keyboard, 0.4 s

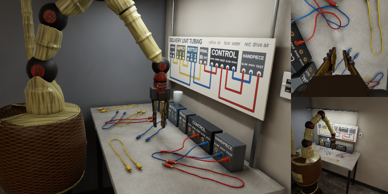R 73 407 1048, 0 100 0, -99 0 -12, 24. Base. Camera 516, 0 26 97, 100 -2 0

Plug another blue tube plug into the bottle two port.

> a47 f8 w10 e27
